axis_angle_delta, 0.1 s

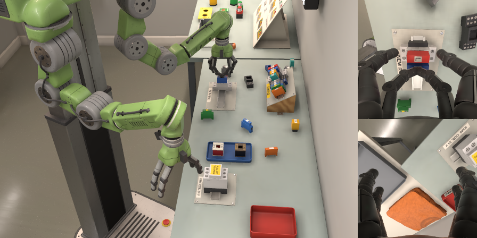R 486 -205 193, 0 0 -100, 35 94 0, 126, tips 18 -74 147, 18 74 147, -18 74 147, -18 -74 147. L 247 536 86, 0 -1 -100, 91 40 0, 63, tips 18 40 147, 18 -40 146, -18 -5 145, -18 5 145. Base. Camera 1037 -947 1142, -46 64 -62, 84 53 -7

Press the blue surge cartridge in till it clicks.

right position: 0.0 -0.1 0.0; index: 0.0 0.0 0.0; ring: 0.0 0.0 0.0
left position: 0.0 -0.2 -1.1; rotation: 0.89 0.45 0.11 0.1; thumb: 0.0 0.0 0.0; index: 0.0 0.0 0.0; middle: 0.0 3.9 -2.9; ring: 0.0 -3.8 -3.0
base: 0.0 0.0 0.0
